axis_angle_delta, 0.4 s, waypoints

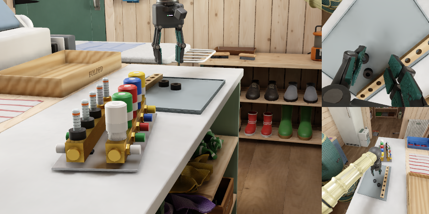R 654 -146 114, -1 1 -100, 94 35 0, 48. Camera 471 1144 350, 15 -95 -28, -99 -15 -2

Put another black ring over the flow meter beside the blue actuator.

position: -1.2 -4.1 -3.3; rotation: -0.18 0.00 0.98 3.8
